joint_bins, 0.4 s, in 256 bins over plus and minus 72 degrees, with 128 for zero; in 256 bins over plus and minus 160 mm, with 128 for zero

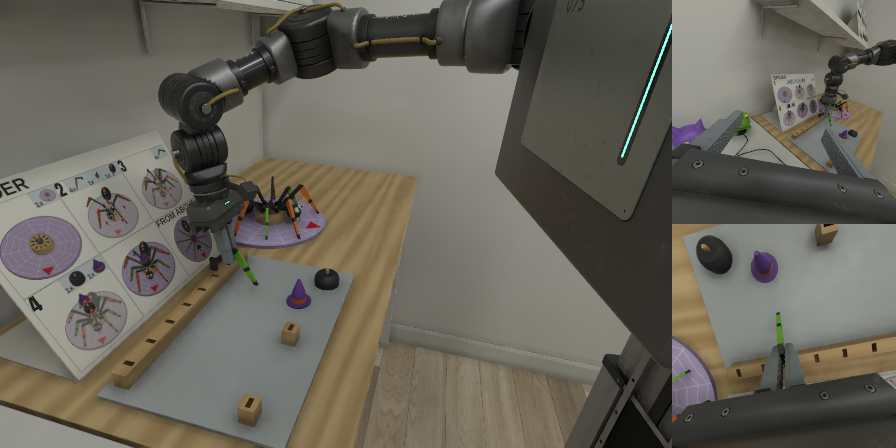R joints 86 26 -112 72 -73 13 146, 547 -274 89, -20 3 -98, 17 99 0, 5. L joints 17 50 -1 107 -53 18 -129, 545 293 306, 51 -85 -15, -86 -51 -4, 110. Torso joints 833. Base. Camera 316 362 485, 5 -90 -44, -100 -8 5

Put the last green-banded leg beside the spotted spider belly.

136 133 120 140 132 120 101 0 128 128 128 128 128 128 128 255 129 128 128 128
